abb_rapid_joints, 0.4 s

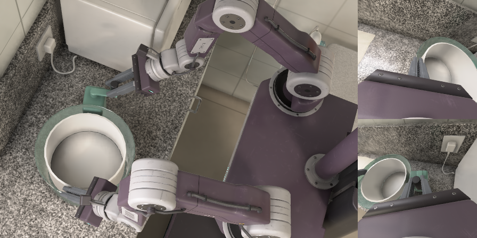R joints -7 45 127 156 41 4, 524 -59 217, 66 35 -67, 47 -88 0, 22. L joints 17 55 127 158 50 5, 519 243 167, 74 -9 -67, -4 -100 9, 4. Torso joints 872. Camera 278 540 1580, 3 -40 -92, -93 -35 12
T_ROB_R: MoveAbsJ [-7.1,45.2,127.2,156.1,41.2,4.0], vmax, fine, tool0;
T_ROB_R: g_MoveTo 21.8;
T_ROB_L: MoveAbsJ [16.6,55.0,127.4,157.5,50.2,5.4], vmax, fine, tool0;
T_ROB_L: g_MoveTo 3.7;
Set_torso [871.6];

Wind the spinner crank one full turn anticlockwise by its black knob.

T_ROB_R: MoveAbsJ [-7.0,44.9,127.5,156.0,41.1,4.1], vmax, fine, tool0;
T_ROB_R: g_MoveTo 49.8;
T_ROB_L: MoveAbsJ [16.8,55.1,127.0,156.8,49.7,6.2], vmax, fine, tool0;
T_ROB_L: g_MoveTo 0.0;
